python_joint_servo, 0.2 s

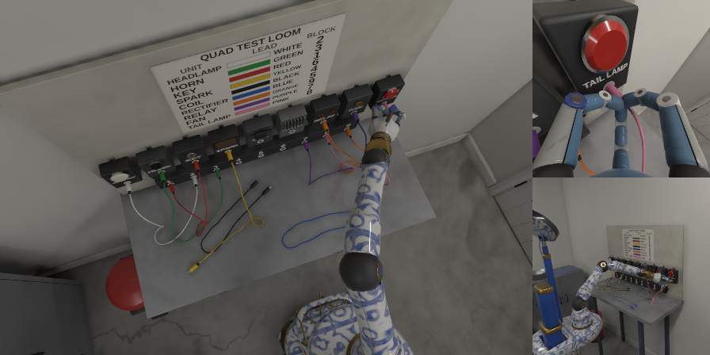R joints -13 46 -47 80 -4 4 155, 753 -295 183, 70 -59 -40, -72 -57 -40, 0, tips 0 -5 131, 8 5 134, -8 4 135. Torso joints 477. Base. Camera 325 255 1225, 30 -10 -95, -31 -95 0
arm.servo_j([-0.221, 0.806, -0.826, 1.390, -0.063, 0.065, 2.710])
arm.gripper.move(0.000)
arm.move_thumb(0.000, -0.005, 0.131)
arm.move_index(0.008, 0.005, 0.134)
arm.move_middle(-0.008, 0.004, 0.135)
torso.move(0.477)
base.move(0.000, 0.000, 0.000)

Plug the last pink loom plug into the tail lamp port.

arm.servo_j([-0.220, 0.807, -0.824, 1.389, -0.063, 0.066, 2.709])
arm.gripper.move(0.014)
arm.move_thumb(0.000, 0.007, 0.121)
arm.move_index(-0.015, -0.008, 0.110)
arm.move_middle(0.016, -0.009, 0.111)
